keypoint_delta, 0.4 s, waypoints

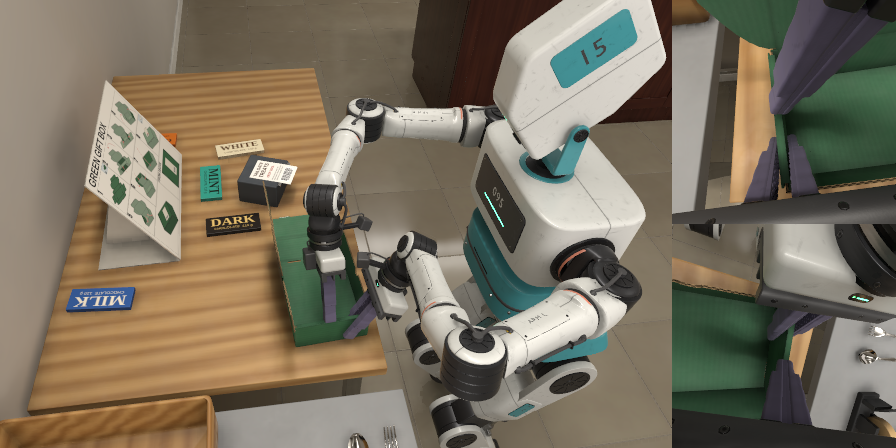R 23 932 657, 8 93 -36, 22 -36 -91, 0. L 67 987 660, -46 88 -11, -23 0 97, 13. Base. Camera 1018, 3 71 70, 100 -4 0

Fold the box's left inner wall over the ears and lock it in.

R499505499497503510499501502 L497498501505500490499500514 B500500500
